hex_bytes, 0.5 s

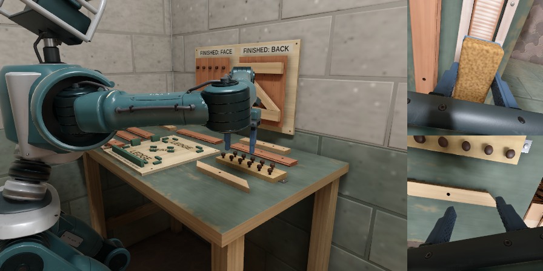R 107 248 786, 0 100 0, 89 0 -46, 66. L -501 262 1280, -1 100 0, -76 -1 -65, 51. Base. Camera 361, 0 26 97, 100 1 0

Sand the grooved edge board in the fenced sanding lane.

80080080080080080065E5A6836A7D800800800A03800800800
